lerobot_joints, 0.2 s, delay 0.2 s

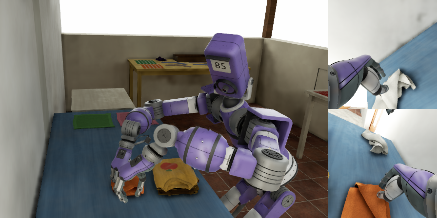R joints 105 32 -80 94 71 -60 10, 555 -14 863, -5 -6 -100, 61 79 -8, 14, tips 15 34 125, 21 63 126, 4 63 126, -13 62 122. L joints 129 64 -88 103 73 -70 41, 579 290 1012, 0 0 -100, -100 1 0, 24, tips 15 -27 124, 21 -66 125, 4 -66 125, -13 -67 122. Torso joints 371. Base. Camera 715 1058 1560, -27 -91 -32, -96 27 5
{"right_j1.pos": 104.9, "right_j2.pos": 31.6, "right_j3.pos": -80.3, "right_j4.pos": 94.1, "right_j5.pos": 70.9, "right_j6.pos": -60.1, "right_j7.pos": 10.5, "right_grip.pos": 15, "right_thumb_x.pos": 15.4, "right_thumb_y.pos": 33.6, "right_thumb_z.pos": 124.7, "right_index_x.pos": 21.0, "right_index_y.pos": 62.9, "right_index_z.pos": 126.4, "right_middle_x.pos": 3.5, "right_middle_y.pos": 62.7, "right_middle_z.pos": 125.8, "right_ring_x.pos": -12.8, "right_ring_y.pos": 61.8, "right_ring_z.pos": 122.0, "left_j1.pos": 129.4, "left_j2.pos": 64.5, "left_j3.pos": -87.8, "left_j4.pos": 102.6, "left_j5.pos": 72.9, "left_j6.pos": -70.1, "left_j7.pos": 40.6, "left_grip.pos": 25, "left_thumb_x.pos": 14.7, "left_thumb_y.pos": -27.2, "left_thumb_z.pos": 124.3, "left_index_x.pos": 20.9, "left_index_y.pos": -66.2, "left_index_z.pos": 125.3, "left_middle_x.pos": 4.1, "left_middle_y.pos": -66.2, "left_middle_z.pos": 125.3, "left_ring_x.pos": -12.8, "left_ring_y.pos": -67.0, "left_ring_z.pos": 121.7, "t1.pos": 370.8, "forward.pos": 0.0, "left.pos": 0.0, "turn_left.pos": 0.0}

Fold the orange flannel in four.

{"right_j1.pos": 102.7, "right_j2.pos": 34.0, "right_j3.pos": -79.9, "right_j4.pos": 96.9, "right_j5.pos": 68.3, "right_j6.pos": -56.9, "right_j7.pos": 12.4, "right_grip.pos": 29, "right_thumb_x.pos": 14.7, "right_thumb_y.pos": 25.2, "right_thumb_z.pos": 124.1, "right_index_x.pos": 21.0, "right_index_y.pos": 68.3, "right_index_z.pos": 126.2, "right_middle_x.pos": 3.6, "right_middle_y.pos": 68.1, "right_middle_z.pos": 125.5, "right_ring_x.pos": -12.8, "right_ring_y.pos": 68.5, "right_ring_z.pos": 121.2, "left_j1.pos": 129.4, "left_j2.pos": 64.5, "left_j3.pos": -87.8, "left_j4.pos": 102.6, "left_j5.pos": 72.9, "left_j6.pos": -70.1, "left_j7.pos": 40.6, "left_grip.pos": 25, "left_thumb_x.pos": 14.7, "left_thumb_y.pos": -26.7, "left_thumb_z.pos": 124.6, "left_index_x.pos": 20.9, "left_index_y.pos": -65.9, "left_index_z.pos": 125.3, "left_middle_x.pos": 4.1, "left_middle_y.pos": -66.3, "left_middle_z.pos": 125.3, "left_ring_x.pos": -12.8, "left_ring_y.pos": -67.0, "left_ring_z.pos": 121.6, "t1.pos": 370.8, "forward.pos": 0.0, "left.pos": 0.0, "turn_left.pos": 0.0}
